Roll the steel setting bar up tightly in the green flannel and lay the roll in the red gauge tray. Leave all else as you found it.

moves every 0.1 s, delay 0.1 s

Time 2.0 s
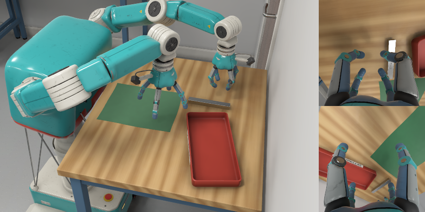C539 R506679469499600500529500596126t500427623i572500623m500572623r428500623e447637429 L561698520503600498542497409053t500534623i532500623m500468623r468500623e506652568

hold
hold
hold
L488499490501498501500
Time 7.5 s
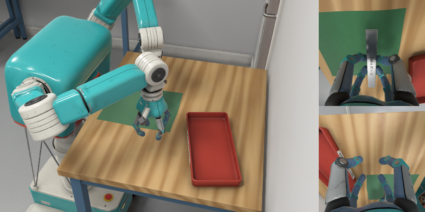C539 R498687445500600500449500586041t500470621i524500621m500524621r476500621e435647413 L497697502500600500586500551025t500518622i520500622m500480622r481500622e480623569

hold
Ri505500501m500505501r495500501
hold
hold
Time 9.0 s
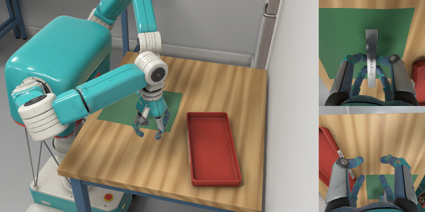C539 R498687445500600500449500586054t500466623i534500623m500534623r466500623e435647413 L497704503500600500586500551025t500518622i520500622m500480622r481500622e481624569

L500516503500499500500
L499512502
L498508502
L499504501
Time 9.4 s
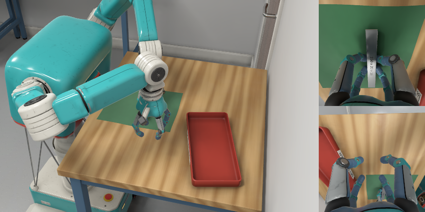C539 R498687445500600500449500586054t500466623i534500623m500534623r466500623e435647413 L497711504500600500585500552025t500518622i520500622m500480622r481500622e482625568

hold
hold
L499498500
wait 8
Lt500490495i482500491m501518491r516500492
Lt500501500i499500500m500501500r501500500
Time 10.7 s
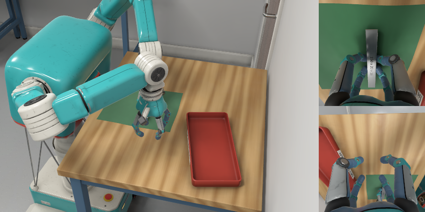C539 R498687445500600500449500586054t500466623i534500623m500534623r466500623e435647413 L497711504500600500585500552025t500518622i520500622m500480622r481500622e482626567

Lt500501500i501500500m500499500r499500500
Lt500502500i503500500m500497500r498500500
Lt500503500i503500500m500497500r497500500
Lt500508500i508500500m500492500r492500500
Lt500513500i512500500m500488500r486500500
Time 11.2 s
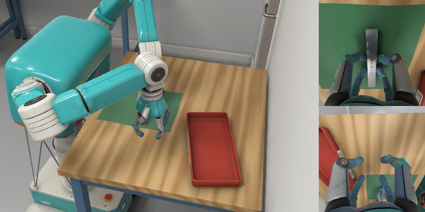C539 R498687445500600500449500586054t500466623i534500623m500534623r466500623e435647413 L497710504500600500585500552033t500523622i524500623m500476623r477500623e482625567

Li509500500m500490500
Lt500505500m500494500r493500500
Lr498500500
Lt500500501
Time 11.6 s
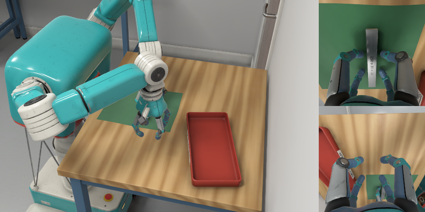C539 R498687445500600500449500586054t500466623i534500623m500534623r466500623e435647413 L497710504500600500585500552055t500534623i534500623m500466623r465500623e482625568

hold
R502501506 L499493501
R507506517499500499500 L500482501
R514512530 L509476505
R519516541500499498500 L525477513500500499500
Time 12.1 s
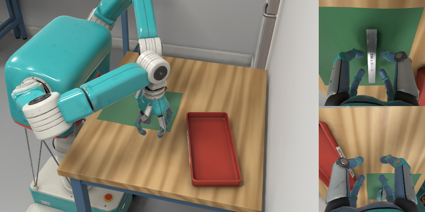C539 R501690452501600499449501586054t500466623i534500623m500534623r466500623e440647416 L499704505501600500585500552055t500534623i534500623m500466623r465500623e482624570

R521518545500499498500 L537485518500500498500
R521518544499500498500 L540495520499500498500
R518516539 L537501519499500498500
R515513533500500498500 L531501516500500498500
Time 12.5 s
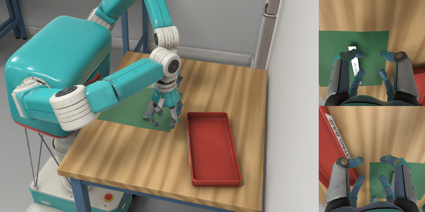C539 R511698471503600498448503585054t500466623i534500623m500534623r466500623e453648426 L516702513503600499585498552055t500534623i534500623m500466623r465500623e489625577

R512509525 L524500512500500498500
R508507519e511499514 L518500509
R505504512500500499500e506498509 L511500506
R502500505 L504499503
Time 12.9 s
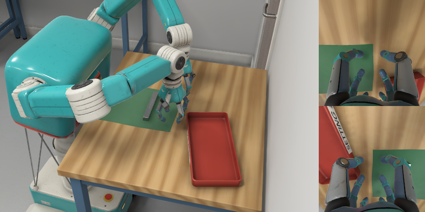C539 R515702480505600498448504586054t500466623i534500623m500534623r466500623e459649432 L524703517504600499585497552055t500534623i534500623m500466623r465500623e492626580

L500498500500500499500
hold
hold
hold
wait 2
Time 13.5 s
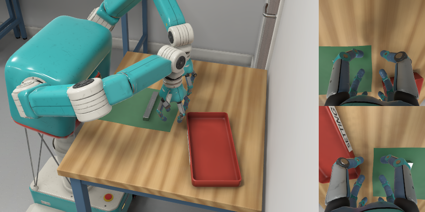C539 R515702480505600498448504585054t500466623i534500623m500534623r466500623e459649432 L524702517505600499585496552055t500534623i534500623m500466623r465500623e492626580

hold
R498504500 L498504500
R497510499 L498509500
R497514498 L498513500
R498514498 L498514500
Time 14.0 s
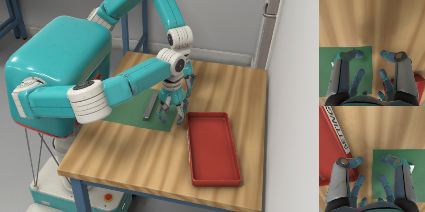C539 R515706479505600499448504585054t500466623i534500623m500534623r466500623e459650431 L524706517505600499585496552055t500534623i534500623m500466623r465500623e493627579

R497513498 L498513501
R497510499 L499510500
R498508499 L499507500
R498506499500499500500 L499504500
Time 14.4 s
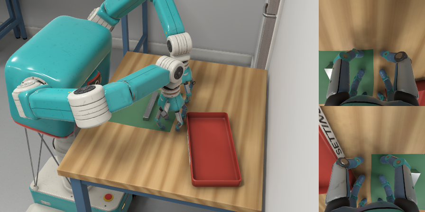C539 R514710479505600499448504585054t500466623i534500622m500534622r466500623e459652430 L524711517505600499585496552055t500534623i533500622m500466622r465500623e494629578

R499506499i501500501 L499504501i501500501m500500501
Rm500501501 Lm500499501
L500504501
Ri502500502m500502502
Rt500503500i498500501m500498501r503500500 Lt500496500i498500501m500503501r503500500
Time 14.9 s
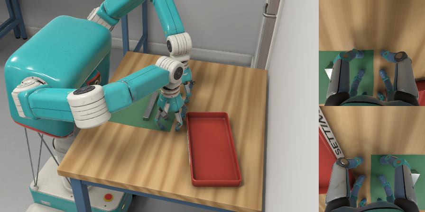C539 R514710479505600499448504585054t500466623i533500622m500533622r466500623e459652430 L524711517505600499585496552055t500534623i533500622m500466622r465500623e494629578

R499504500t500504500i497500501m500497501r504500500 L498503500t500495500i497500501m500504501r504500501
R498502501t500504500m500496501r504500500 L497502499t500495500i496500501
R497501502t500504501i497500501r504500501 L497501499t500495500i496500501m500504501r504500501
R497501502t500504501i496500501m500496501r504500501 L497501500t500495500i496500501m500504501r506500500
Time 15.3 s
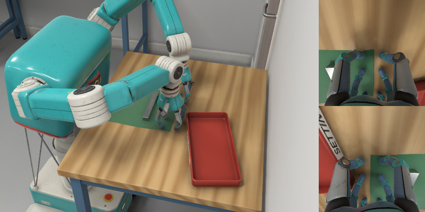C539 R513710480505600499448503585046t500471623i530500623m500530623r470500623e459652430 L523711516505600499585497552045t500528623i529500623m500470623r469500624e493628578

R497501502t500505500i496500500m500496500r505500500 L496501500t500495500i496500500m500505500r506500499
R497501502t500506499i496500500m500496500r506500499 L496501500t500495500i495500500m500505500r506500499
R497500502t500506499i496500500m500496500r506500499 L496500499t500495500i495500500m500505500r506500500
R497500502t500505500i496500501m500496501r505500500 L496500499500500500500t500495500i496500500m500505500
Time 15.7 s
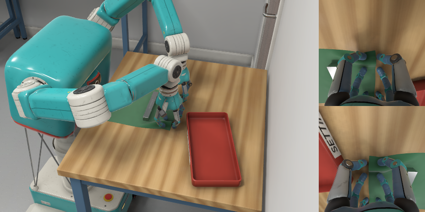C539 R512710480505600499448504585035t500478623i525500623m500525623r476500623e459652430 L521711516505600499585496552034t500522623i524500623m500475623r476500623e493628578

R497500502t500504500m500496500r504500500 Lt500495500i496500500m500505500r505500500
R497500502t500504500i496500500m500496500r504500500 L497500500t500495500i496500500m500504500r506500500
R497501502t500504500i495500500m500495500r505500500 L496500499t500495500i496500500m500505500
R498500502t500504500r505500500 L496500499t500495500i496500500r505500500
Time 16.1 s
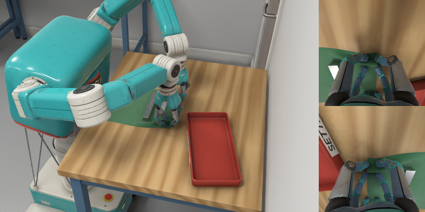C539 R511710481505600499448504585025t500483623i520500623m500521623r481500623e459652430 L520711515505600498585497552022t500516623i519500623m500480623r482500623e492628577

R498500502t500504500i496500500m500496500r505500500 L496500500t500495500i496500501m500504501r506500500
R497501503t500504500i496500500m500496500r505500500 L496501500t500495500i496500501m500504501r506500500
R497500503t500504500i496500500m500496500r505500500 L496501500t500495500i496500501m500504501r506500500
R498500502t500504500i497500501m500496501r505500500 L496501500t500495500i495500500m500505500r506500500
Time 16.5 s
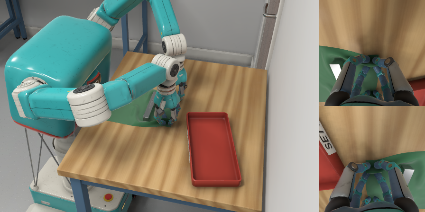C539 R511711482505600499448504585015t500488623i515500622m500516623r486500623e459651430 L519711515505600498585496552011t500510623i514500623m500485623r487500624e492627577

Rt500504500i496500501m500496501r505500500 Lt500495500i495500500m500505500r506500500
R499501501t500504500i496500500m500496500r506500499 Lt500494499i495500500m500505500r507500499
R499501500t500504500i495500500m500495500r506500500 Lt500493499i495500500m500506500r508500499
Rt500505500i495500500m500495500r506500500 L499501500t500498499i494500500m500506500r503500499
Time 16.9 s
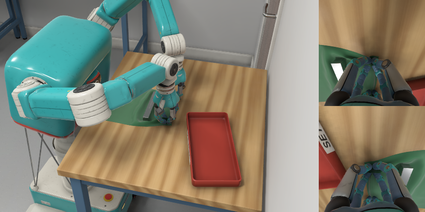C539 R510710483505600499448504585007t500491623i510500623m500512623r490500624e459651431 L519711515505600498585496552005t500508625i509500624m500489624r490500625e491627577

Rt500505500i495500500m500495500r505500499 Li494500499m500507499r503500498
Rt500507499i495500500m500494500r502500499 Li491500501m500505499
Rt500503498i493500500m500493499 L500502501t500497498i491500500m500503498
Ri492500501m500498499r502500498 Lt500491496i488500495m500512494r512500495
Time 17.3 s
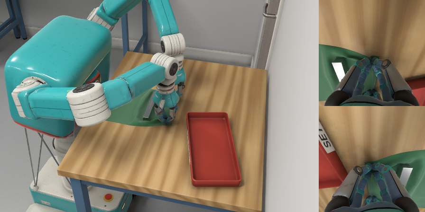C539 R510710483506600499448504585004t500493625i508500625m500510625r490500625e459651430 L518710515505600498585496552006t500508625i506500627m500489626r489500625e491627577

Rt500506497i491500499m500495497r506500497 Lt500482489i477500480m500527482r526500483
R499501500t500516492i482500487m500480488r520500489 L499501501t500474481i467500467m500537470r536500471
R496494501t500524484i471500473m500467476r532500477 L496493501t500472479i465500464m500539466r538500467
R493487501t500529478i465500464m500462467r537500468 L494486502
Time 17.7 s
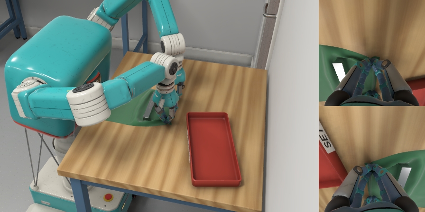C539 R510709483505600499447504585003t500493625i505500625m500510624r491500624e458651430 L518710515505600499585496552002t500506624i505500625m500491625r491500624e491627577

R492484502i466500466 L492483502i465500466
R494488502i466500467m500464469 L494488501
L497495500
L499498500
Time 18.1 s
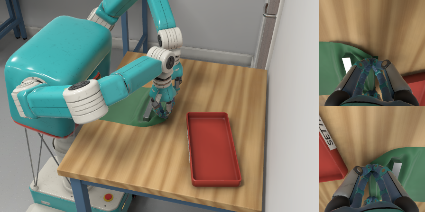C539 R508705483505600499448504585002t500494624i505500624m500509624r492500624e457648430 L516705515505600499585496552002t500506624i505500625m500491624r492500624e489624579

hold
hold
hold
hold
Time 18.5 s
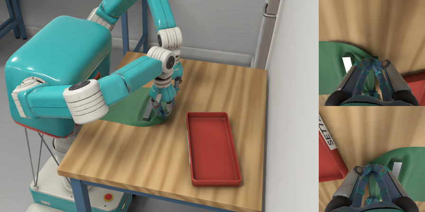C539 R508705484505600499447504585002t500494624i505500624m500509624r492500624e457648430 L516705515505600499585497552002t500506624i505500625m500491624r492500624e489624579

L500499501
hold
R500499500
hold
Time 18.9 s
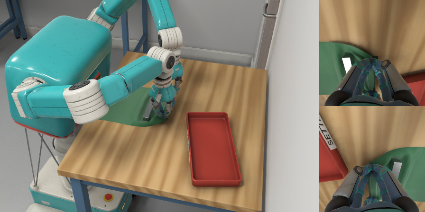C539 R508705484505600499447504585002t500494624i505500624m500509624r491500624e457648430 L516705516505600499585497552002t500506624i505500625m500491624r491500624e489624579

hold
hold
hold
hold
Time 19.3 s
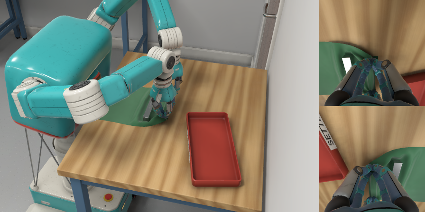C539 R508705483505600499447504585002t500494624i505500624m500509624r492500624e457648430 L516705516505600499585497552002t500506624i505500625m500491624r491500624e489624579

hold
R493494501499501497500 L493494502500500497500e497496504
R487489503499501495500 L487490504499500494500e494491510
R479487505498500492500 L479489505498500491500e490487513
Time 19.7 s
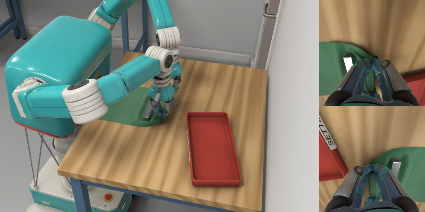C539 R505703484509600498448507585002t500494624i505500624m500509624r492500624e455647429 L513703516509600498585493552002t500506624i505500625m500491624r492500624e488622581

R474491507498500489500 L474491506497500489500e486485513
R472497507498500489500i467500468 L472497507497500489500e484486510
R473502506497500490500 L473503507498500490500e484489504
R477506505498500492500 L478507506498500492500e489493501
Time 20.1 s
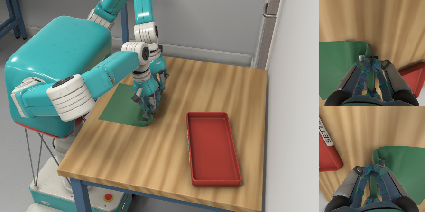C539 R494702487525597494450519585002t500494624i505500624m500509623r491500624e448642426 L502702519526597494583481553001t500506624i505500625m500491624r492500624e481616585

R483508504499500494500 L483508504498500494500e495497499
R488508503499500496500 L488507503499500496500e497499498
R491505502499500497500 L492505503500500497500e498500498
L495502502500500498500e500500499
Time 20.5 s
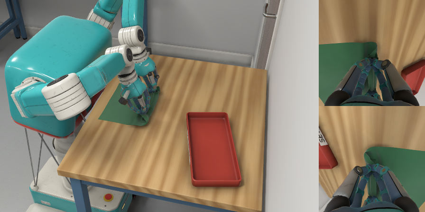C539 R489705488533594492452524585002t500494624i505500624m500509624r491500624e447641426 L497706520533594492581476553001t500506624i505500625m500491624r492500624e479615585

hold
R499499500
hold
R499499500
Rt500526480i468500471m500466472r535500470 Lt500475481i467500470m500536469r535500470
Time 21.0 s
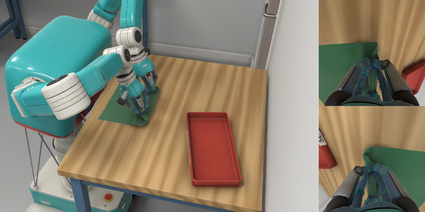C539 R488705488533594492452524585001t500494624i505500623m500509623r491500624e447641426 L497706520533594492581476553001t500506624i505500625m500491624r492500624e479615585

Rt500511490i483500485m500480485r521500483 Lt500487489i481500484m500522482r522500483
Rt500489497i510500497m500506497r494500496 Lt500510499i507500497m500498496r497500496
Rt500478500i525500500m500522500r478500499 Lt500518500i522500500m500483499r483500499
Rt500475501i528500501m500524501r475500500 Lt500518500i523500499m500481500r481500500
Rt500482501i525500502 L499499500t500514500i519500500m500483501
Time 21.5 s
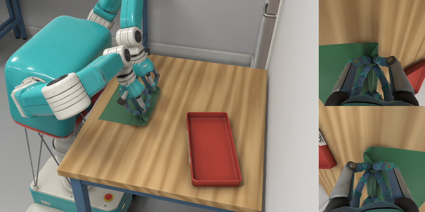C539 R488705488533594492452524585035t500475623i523500623m500524623r476500623e447641426 L497706520533594493581476553027t500521623i520500623m500480622r480500622e479615585

Rt500492499i510500500m500509500r491500500 Lt500506500i507500500m500492501r492500501
Rt500498500i502500500m500502500r498500500 Lm500498500r498500500
hold
Li499500500
Ri499500500
hold
R499498501 L498496501
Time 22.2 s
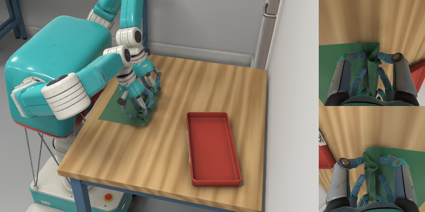C539 R488705488533594492452524585051t500468623i532500623m500532623r468500623e447641426 L497706520533594493581476553041t500527623i527500623m500473623r473500623e479615585

R496495501 L496490504500500502500e507501510
R494491502500500502500 L495483510500500504500e514503521
R496485502501500504500 L498474520501500507500e514501532
R500481503501500506500 L500470530503500509500e515503541
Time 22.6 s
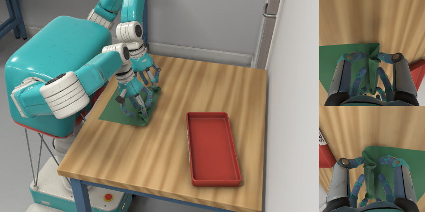C539 R487702489530595493451522585051t500468623i532500623m500532623r468500623e445639426 L495699525527596493583480553041t500527623i527500623m500473623r473500623e483616593

R507481507502500509500 L500475543503500509500e520509552
R514485512503500511500 L502484553502500509500
R518491515502500511500 L503488556502500508500
R517497516502500509500 L501490554503500508500
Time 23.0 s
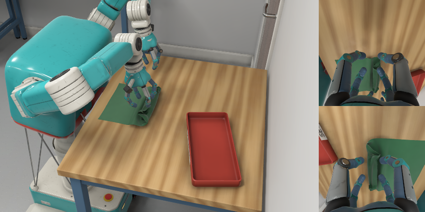C539 R492696493515599496449511585051t500468623i532500623m500532623r468500623e451639431 L496691547514599496585490552041t500527623i527500623m500473623r473500623e489620619

R516499514502500508500 L501491549503500507500
R516499513502500507500 L501492544502500507500
R513499511501500505500 L500493537502500506500e500518536
R510499509501500504500 L500493530502500504500e500517528
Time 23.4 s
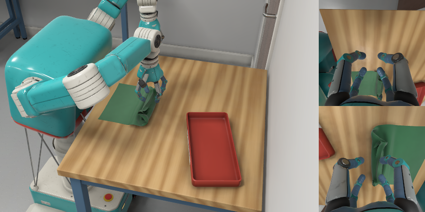C539 R499696499504600499448503585051t500468623i532500623m500532623r468500623e458642438 L496688566503600499586498552041t500527623i527500623m500473623r473500623e489627639

R508499506501500503500 L500495523501500503500
R505499505501500502500 L500496516501500502500
R502498503500500501500 L500497508
hold
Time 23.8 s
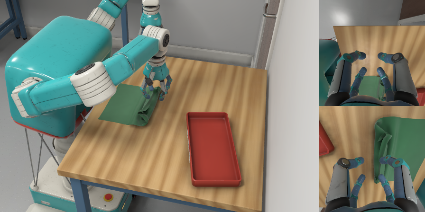C539 R501696501500600500448500585051t500468623i532500623m500532623r468500623e461643441 L496687574500600500586500552041t500527623i527500623m500473623r473500623e488631645

hold
R502505499
R506512499 L499499500
R508519498
